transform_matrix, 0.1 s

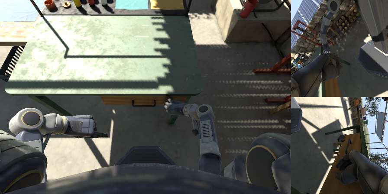R 409 -153 695, 58 0 -82, 0 100 0, 11, tips 15 34 124, 21 60 126, 4 60 125, -12 60 122, -33 59 109. L 223 226 872, 14 0 -99, 0 100 0, 0, tips 32 -78 94, 29 -110 121, 5 -40 64, -10 -37 59, -22 -37 55. Base. Head 0 64. Camera 92 1 1480, 44 0 -90, 0 -100 0
right matrix: -0.818 -0.003 0.575 0.409 -0.005 1.000 -0.001 -0.153 -0.575 -0.004 -0.818 0.695; gripper: 0.011; thumb: 0.015 0.034 0.124; index: 0.021 0.060 0.126; middle: 0.004 0.060 0.125; ring: -0.012 0.060 0.122; little: -0.033 0.059 0.109
left matrix: -0.990 -0.004 0.143 0.223 -0.003 1.000 0.003 0.226 -0.143 0.003 -0.990 0.872; gripper: 0.000; thumb: 0.032 -0.078 0.094; index: 0.029 -0.110 0.121; middle: 0.005 -0.040 0.064; ring: -0.010 -0.037 0.059; little: -0.022 -0.037 0.055
base: 0.000 0.000 0.000
head: 0.000 1.118

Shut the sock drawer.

right matrix: -0.819 -0.001 0.574 0.411 -0.003 1.000 -0.002 -0.154 -0.574 -0.003 -0.819 0.694; gripper: 0.012; thumb: 0.015 0.033 0.125; middle: 0.004 0.060 0.126; ring: -0.012 0.061 0.122; little: -0.036 0.059 0.109
left thumb: 0.032 -0.078 0.095; index: 0.029 -0.109 0.121; middle: 0.006 -0.040 0.064
head: 0.000 1.117
